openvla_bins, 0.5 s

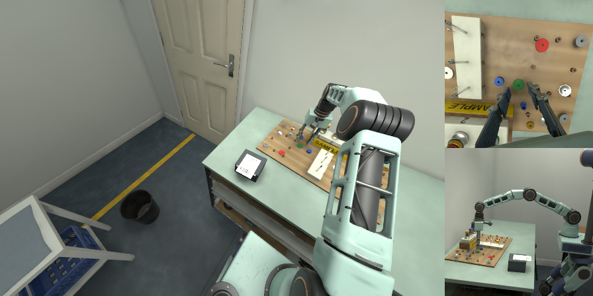R 444 -45 810, -1 63 78, -93 -30 23, 45. Base. Camera 672, 0 -62 -78

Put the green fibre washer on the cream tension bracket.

128 130 129 128 128 128 82 128 128 128
